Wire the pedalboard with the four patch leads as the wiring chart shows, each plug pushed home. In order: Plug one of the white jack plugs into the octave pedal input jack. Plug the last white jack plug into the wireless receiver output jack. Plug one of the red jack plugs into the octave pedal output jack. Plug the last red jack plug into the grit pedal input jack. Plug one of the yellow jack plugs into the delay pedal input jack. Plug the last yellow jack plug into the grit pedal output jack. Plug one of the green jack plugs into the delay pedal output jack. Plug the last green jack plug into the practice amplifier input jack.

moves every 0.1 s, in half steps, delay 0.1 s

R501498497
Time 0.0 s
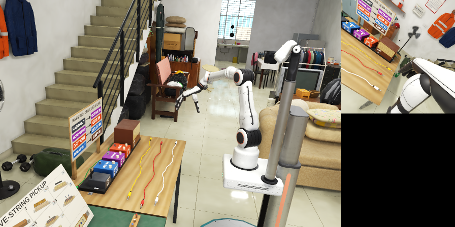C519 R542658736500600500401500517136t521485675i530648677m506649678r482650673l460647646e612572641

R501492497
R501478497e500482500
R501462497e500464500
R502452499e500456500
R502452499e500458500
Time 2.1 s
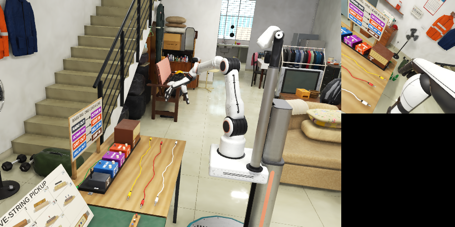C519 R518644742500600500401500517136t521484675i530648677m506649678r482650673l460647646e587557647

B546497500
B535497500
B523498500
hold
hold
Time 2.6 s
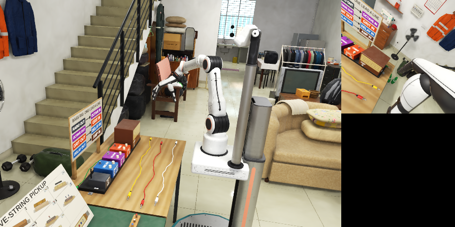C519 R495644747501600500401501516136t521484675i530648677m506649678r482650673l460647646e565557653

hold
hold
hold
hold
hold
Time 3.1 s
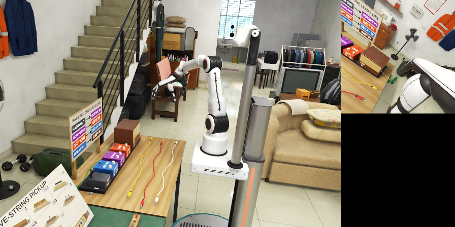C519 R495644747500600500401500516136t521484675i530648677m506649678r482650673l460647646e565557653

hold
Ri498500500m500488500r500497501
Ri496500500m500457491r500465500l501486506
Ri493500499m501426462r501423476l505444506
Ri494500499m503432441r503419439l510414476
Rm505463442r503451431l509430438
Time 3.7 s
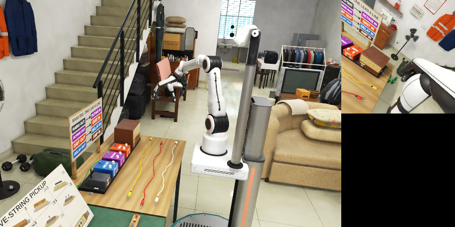C519 R495644747500600500401500517118t521485675i525648677m503599665r482606670l462623654e565557653

Rm503491471r502486454l504470438
Rm500497490r501498484l500498465
Rm500499496l501501493
Rr500500497l501500497
Rr500500497
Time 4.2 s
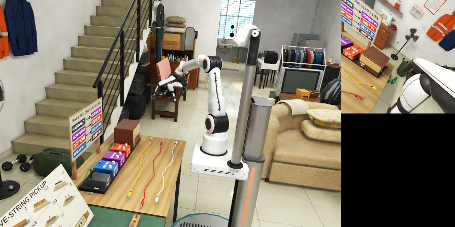C519 R495644747500600500401500517099t521484675i522648676m509561608r486556599l470555587e565557653

Rm500500499r500500497
Rr500500497l500501499
hold
Rr500501498
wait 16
R502504496495508499500t500501500i500495501
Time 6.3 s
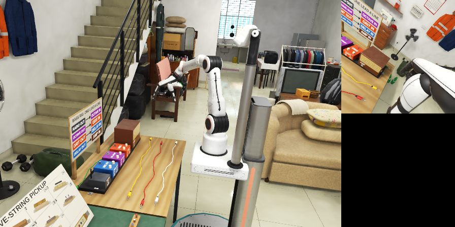C519 R495644747500600500401500516100t521484675i522648676m509562606r486557594l470556585e565557653

R506512494488514496500t500506501i500486502
R508518493484520493500t500511502i500482502
R508520493481524493500t500515501i500485501
R509522492480528494500t500513500i500487500
R509522492480530494500t499510500i499489500
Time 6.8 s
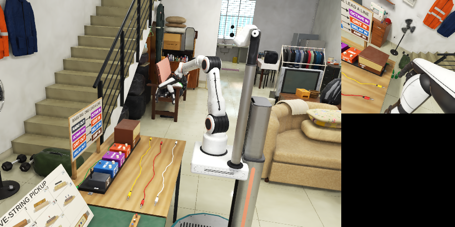C519 R497648745504599485406509533075t522499677i522628678m509562606r486557594l470556585e564558655

R511522491480530491500t499510500i499488500
R511522491480528491500t500511500i500488494
R511522491480528491500t500510500i500488488
R511522491482530490500t500510500i502489480
R511522491484530489500t500509496i502490485
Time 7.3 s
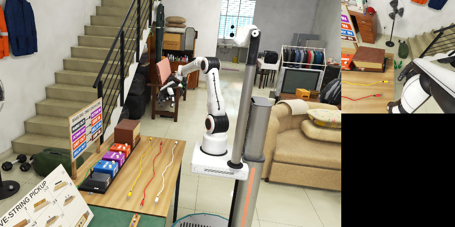C519 R500655742504593465420524555048t521515677i522606668m509562606r486557594l470556585e563559657

R510520489485530490500t500510489i502490492
R510522489485530490500t502511480i501491498
R513522490484530489500t502508482i501494500
R512522488486532488500t502510489
R512522488486532488500t501510497
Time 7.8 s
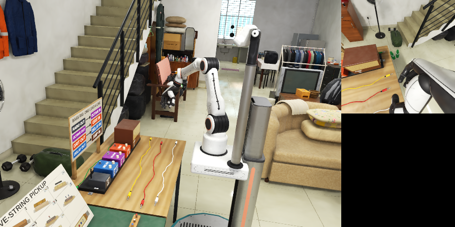C519 R503661739500586449443541571024t523532656i524593657m509562605r486557594l470556585e562560659

R510522489487530489500t499500502
R513522490488532488500t499499502i501494498m500500498r500500498l500500499
R512522488490532487500t501501499i500499499m500501500r500501500l501500500
R511520487490530487500t501504497i500498499r500501500
R512520488489530486500t501509496i500496498m500500498r500500497l500500498
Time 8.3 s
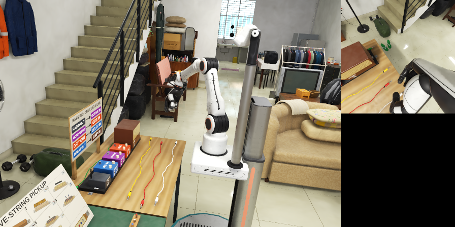C519 R505667736491580440471555578017t524538656i525590656m509562605r486557593l470556584e562561660

R512522488489532486500t500501499i500501500m500500501r500499500l500499500
R511522487492532486500t500503500i500498500m500500499r500500499l500500499
R512522486492532486500t500499502i499504502m500500502r500500502l500500502
R512522488493532485500
R512522488493532485500
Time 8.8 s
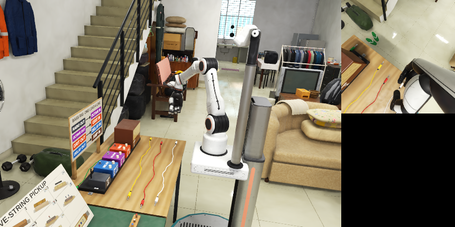C519 R508673733481575437504565576013t524542655i525590656m509562605r486557593l470556584e561561660

R511522487496530486500
R511520487496530486500
R511520487496530486500
R511522487498530485500
R511522487500530484500
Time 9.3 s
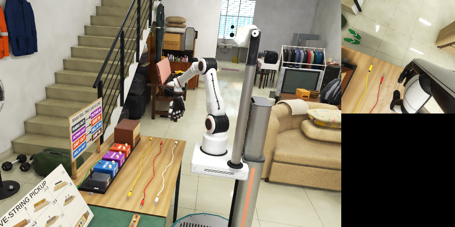C519 R510680730472576441535565567014t524542655i524592657m509562605r486557594l469556585e560561660

R511522487500530484500
R512520488501528486500
R511522487501528486500
R510522485502528485500
R511522487504528484500
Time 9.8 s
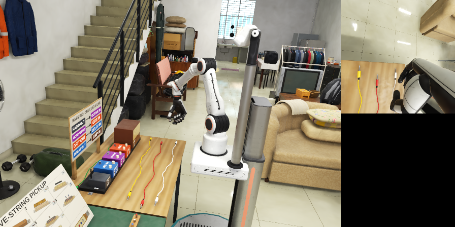C519 R513686727467580450561558553014t524542655i524592657m509562605r486557594l469556585e558561659

R511520487504528484500
R509522488504526484500
R509522488505526485500
R511522487507526484500
R510522485509524483500
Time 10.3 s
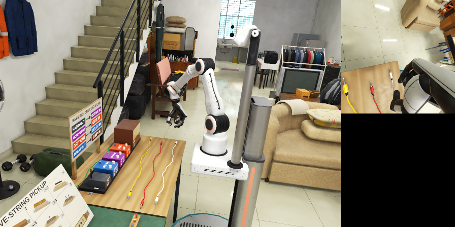C519 R516693725468587463581546536014t524542655i524592657m509562605r486557594l469556585e555562659

R508522486510524485500
R507522489510524485500
R509522488510524485500
R507524489512522486500
R507524489512522486500
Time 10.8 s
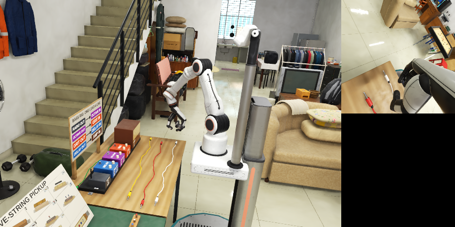C519 R518700723474594478593530519014t524542655i524592657m509562605r486557594l469556585e551563659

R507522489512520486500
R507524489514520485500
R507524489515520486500
R505524490516520488500
R505524490518518487500
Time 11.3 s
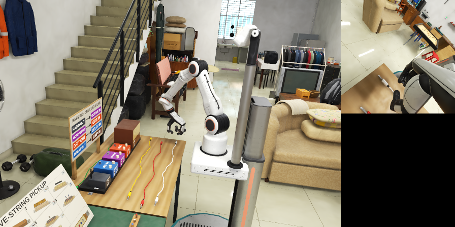C519 R521707721485599496599516503014t524542655i524592657m509562605r486557594l469556585e546566660

R505526490518516487500
R504526491518516487500
R505526492519516489500
R505526492520516490500
R503526493517512490500
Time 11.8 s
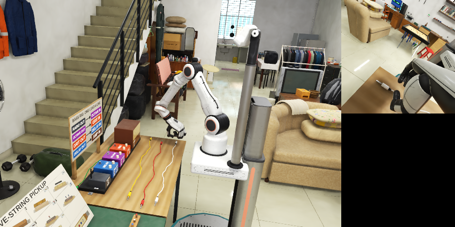C519 R522714720497599515599504489014t524542655i524592657m509562605r486557594l469556585e538570661

R502528496509508492500
R501526497502504496500
R502516499499500498500
hold
hold
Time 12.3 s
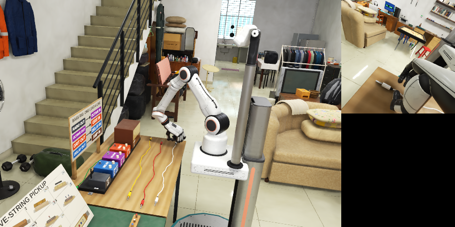C519 R523720720504598520599500484014t524542655i524592657m509562605r486557594l469556585e532576664

hold
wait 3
R502496496
hold
R502498499
hold
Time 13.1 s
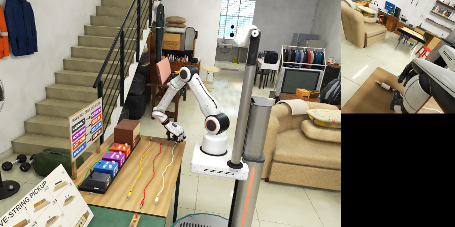C519 R523720719504598520599500484014t524542655i524592657m509562605r486557594l469556585e532575664

hold
R504510519t500503499i500498499l501500499
R507524538t501505498i501496498m500500497r500501497l501500497
R508536540t500502499i500499499m499500500r499500500l501500500
R507540531t500502499i500498499m500500499r500500499l500500499
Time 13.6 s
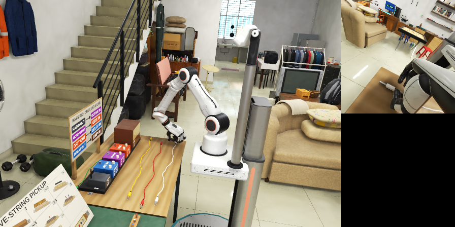C519 R524724725504598520599500484009t525545654i525589655m509562604r486557592l470556583e531578667

R505534516t500504499i500497499m500500495r500500496l500500497
R503524505i501496499m500500495r500500496l501501496
R503512501t500497501i500501501m500500503r500500503l500500502
Ri499503502m500500503r500500503l500500503
Rt500494503i499504503m500500503r500500503
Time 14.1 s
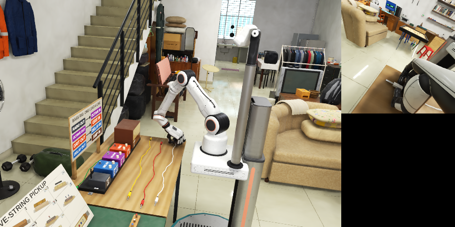C519 R525730728503598520599500484005t524548652i526586654m509561603r486557592l470556583e529584672

R502506499500502500500t500494504i499505503m500500502r500500501l501500501
Rt500494504i499505503
R502506499500500500500t500500503i499501503
R502504499t500503502i500497502
R503504498
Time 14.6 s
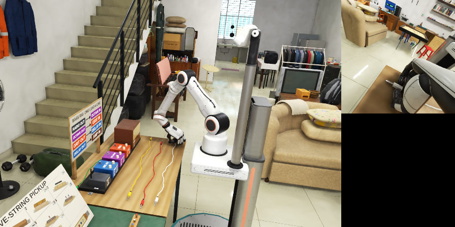C519 R525730728503598520599500483006t524547654i525587656m509561605r486557594l470556584e530584672

Rt500504501i500495501
R502508499i500496501
Ri500496501
Rt500499500i500499500
Rt501502498i501496498m500501497r500501497l500500498
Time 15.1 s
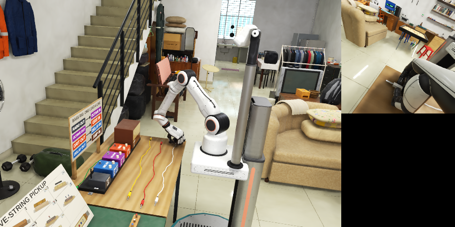C519 R525730728503598520599500483000t525550654i525583657m509561605r486557594l470556584e530584672

Rt501506497i502493496m500499495r500500496l501500496
R502504499t501509497i502492496m500500495r500500496
R502492499t501514495i502487494m500500495r500500496l501501496
R501480495t502515494i502486493m500500495r500500496l501501496
R498462480500496500500i502486494m500500496r500501496
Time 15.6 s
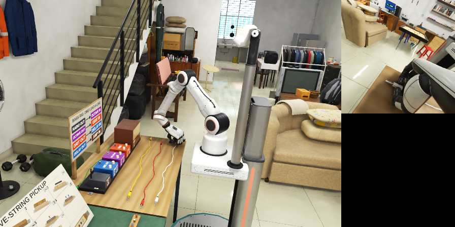C519 R525729728503598520599500483000t525552653i526581655m509562598r486557588l470556579e530584672

R490448464500492500500t501510496i501490496m500500496r499501496l500501497
R480440447499484503500t501507497i501493497m500500496r499501496l500501497
R470440434498474504500t502509497i502491496m500500496r499501496l500501497
R464446426496468505500t502511495i502489494m500501497r500501497l500501497
R458454423494464506500t502513494i503487493m500502498r500502498
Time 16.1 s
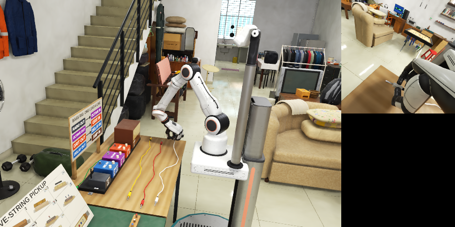C519 R519715716498598520600502499000t525551654i526581656m509561591r486558582l470558574e534571659

R454462420494464506500t502515493i503486492m500502498r500502498l500501499
R453468419496464505500t502516492i503484491
R451474420494464506500r499502499
R450478418494462506500t502517492i502483491
R450484418494464506500t503517492
